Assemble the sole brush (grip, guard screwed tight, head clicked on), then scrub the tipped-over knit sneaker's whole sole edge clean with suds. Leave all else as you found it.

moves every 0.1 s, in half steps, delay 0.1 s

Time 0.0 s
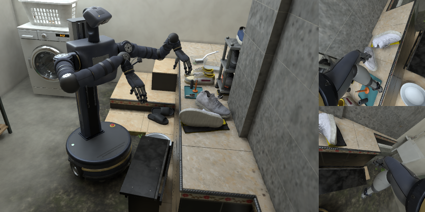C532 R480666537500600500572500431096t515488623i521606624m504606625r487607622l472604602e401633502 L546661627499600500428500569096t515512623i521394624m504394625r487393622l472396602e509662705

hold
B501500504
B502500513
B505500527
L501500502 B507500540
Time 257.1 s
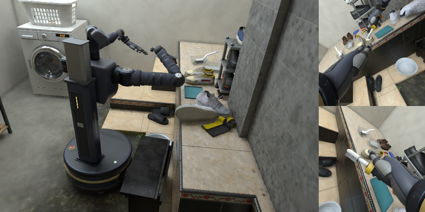C532 R531683691517598512570479569000t565596578i521543589m505538583r489538578l471543569e539666598 L458677724512598485401514509029t555396575i527357597m504347602r482355598l460377585e360671720

B491500486
B490500486
B490500486
B490500486
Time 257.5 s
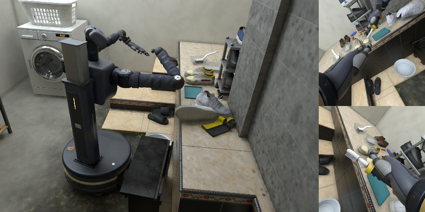C532 R533683682517598512573479566000t565596578i521543589m505538583r489538578l471543569e537666589 L461677718512598484402514513029t555396575i527357597m504347602r482355598l460377585e363671718

B490500486
B491500487
B492500489
B493500490
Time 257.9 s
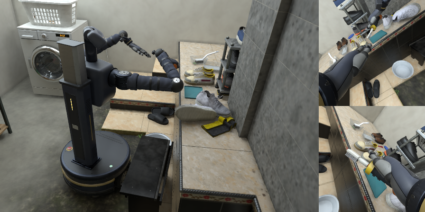C532 R535683672518598511575479563000t565596578i521543589m505538583r489538578l471543569e535666579 L464677711511598484402514517029t555396575i527357597m504347602r482355598l460377585e367671715

B494500492
B495500494
B497500496
hold
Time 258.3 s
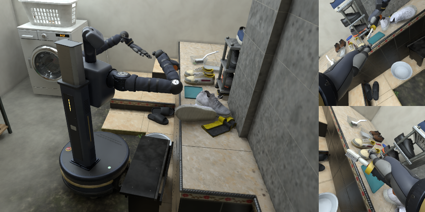C532 R535683666518598511577479561000t565596578i521543589m505538583r489538578l471543569e534666573 L466677707510598483403514519029t555396575i527357597m504347602r482355598l460377585e368671713

B499500499
B498500498
B496500496
B495500493
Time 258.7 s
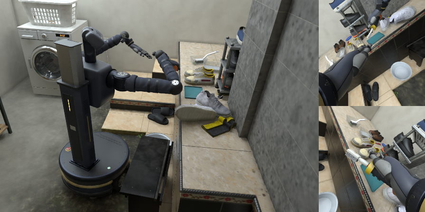C532 R536683665518598510577479560000t565596578i521543589m505538583r489538578l471543569e533666571 L467677706510598483403514520029t555396575i527357597m504347602r482355598l460377585e369671713

B494500491
B492500489
B491500488
B491500486
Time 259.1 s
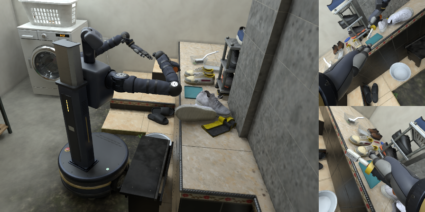C532 R536683659518598510579479558000t565596578i521543589m505538583r489538578l471543569e531666565 L468677702510598483403514522029t555396575i527357597m504347602r482355598l460377585e371671711

B490500486
B490500486
B490500486
B490500486
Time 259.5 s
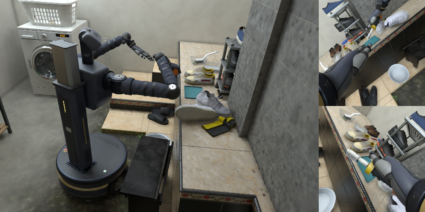C532 R537683649519598509581479555000t565596578i521543589m505538583r489538578l471543569e528666556 L471677694509598483404514526029t555396575i527357597m504347602r482355598l460377585e374671708

B490500487
B491500488
B493500489
B494500491
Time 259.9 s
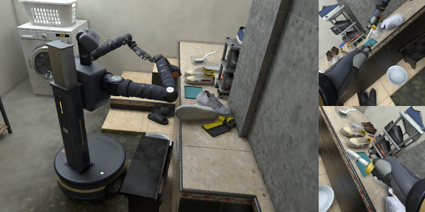C532 R537683639519598508583479552000t565596578i521543589m505538583r489538578l471543569e525666547 L473677687509598482406514530029t555396575i527357597m504347602r482355598l460377585e376671705

B495500493
B496500496
B498500498
hold
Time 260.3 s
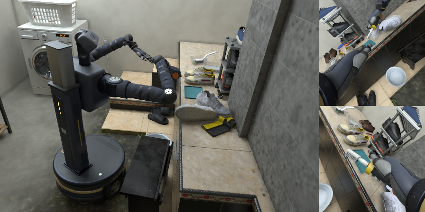C532 R537683634519598508584479550000t565596578i521543589m505538583r489538578l471543569e523666542 L474677684508598482406514532029t555396575i527357597m504347602r482355598l460377585e378671703

B499500498
B497500496
B495500493
B494500491
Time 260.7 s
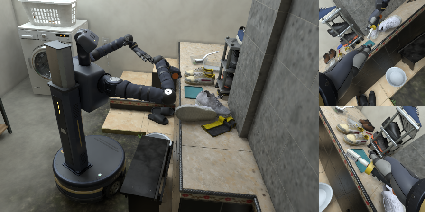C532 R537683632519598508585479549000t565596578i521543589m505538583r489538578l471543569e522666540 L474677683508598482407514533029t555396575i527357597m504347602r482355598l460377585e378671703

B493500490
B492500488
B491500487
B490500486
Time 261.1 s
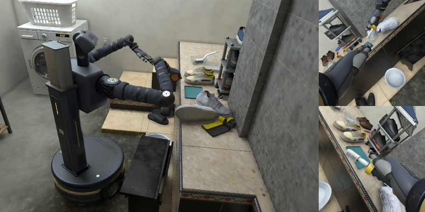C532 R537683625520598507586479547000t565596578i521543589m505538583r489538578l471543569e519666534 L476677677507598482408514536029t555396575i527357597m504347602r482355598l460377585e380671700

B489500486
B490500485
B490500486
B490500487
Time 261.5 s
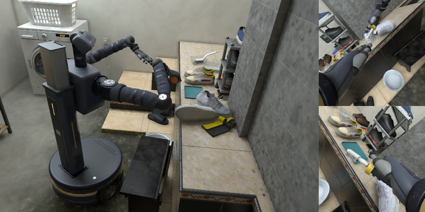C532 R536683615520598506588479543000t565596578i521543589m505538583r489538578l471543569e514666525 L477677670507598482409514540029t555396575i527357597m504347602r482355598l460377585e383671697

B491500488
B493500489
B494500491
B495500493
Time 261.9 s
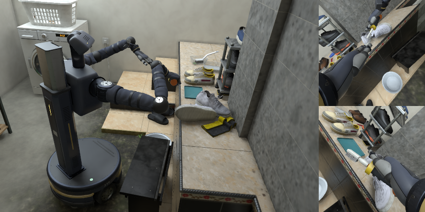C532 R535683606520598506589479540000t565596578i521543589m505538583r489538578l471543569e510666517 L478677663506598481411514543029t555396575i527357597m504347602r482355598l460377585e385671694

B496500495
hold
B499500499
B498500498
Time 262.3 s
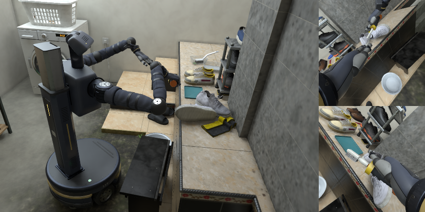C532 R534683602520598505590479538000t565596578i521543589m505538583r489538578l471543569e508666513 L478677660506598481411514544029t555396575i527357597m504347602r482355598l460377585e386671692

B497500496
hold
B500500498
B501500498
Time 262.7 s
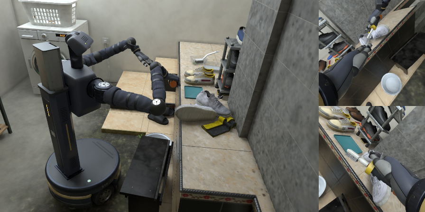C532 R534683600520598505590479537000t565596578i521543589m505538583r489538578l471543569e507666512 L479677659506598481412514545029t555396575i527357597m504347602r482355598l460377585e387671692

B502500496
B503500493
B504500491
B504500490
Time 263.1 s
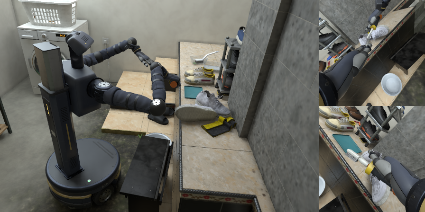C532 R535683599520598505591479536000t565596578i521543589m505538583r489538578l471543569e507666511 L480677658505598481412514546029t555396575i527357597m504347602r482355598l460377585e389671692

B505500489
B506500487
B506500486
B506500485
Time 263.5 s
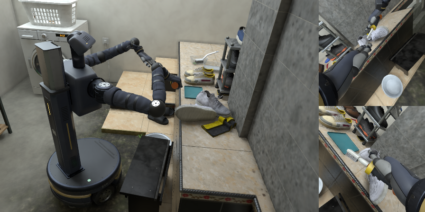C532 R537683595521598504592479533000t565596578i521543589m505538583r489538578l471543569e506666508 L485677656505598481414514549029t555396575i527357597m504347602r482355598l460377585e394671693

B507500484
B507500483
B507500483
B507500483
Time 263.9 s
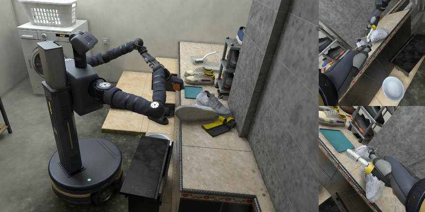C532 R541683590521598503594479529000t565596578i521543589m505538583r489538578l471543569e505666504 L491677653504598481417514553029t555396575i527357597m504347602r482355598l460377585e402671695

B508500483
B507500483
B507500483
B507500484
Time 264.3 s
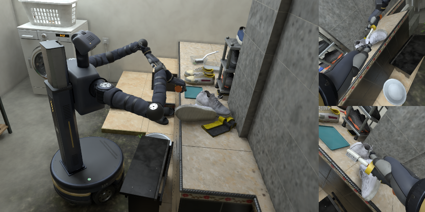C532 R544683584521598502595479524000t565596578i521543589m505538583r489538578l471543569e504666499 L498677649503598481419514558029t555396575i527357597m504347602r482355598l460377585e411671695

B507500485
B506500486
B505500486
B505500488
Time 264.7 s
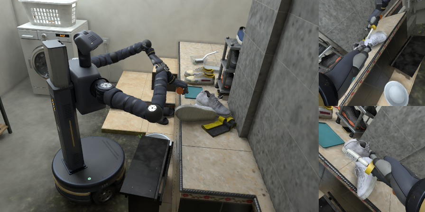C532 R546683578521598501596479519000t565596578i521543589m505538583r489538578l471543569e502666496 L503677646502598480422514561029t555396575i527357597m504347602r482355598l460377585e419671696

B505500489
B504500491
B503500493
B502500495
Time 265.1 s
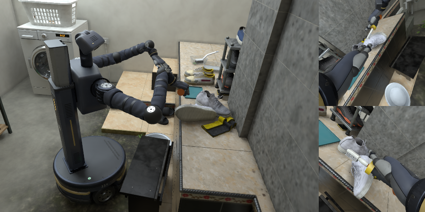C532 R548683574521598500597479516000t565596578i521543589m505538583r489538578l471543569e501666493 L507677643501598480424514564029t555396575i527357597m504347602r482355598l460377585e425671696

B501500497
hold
B500500499
B501500498
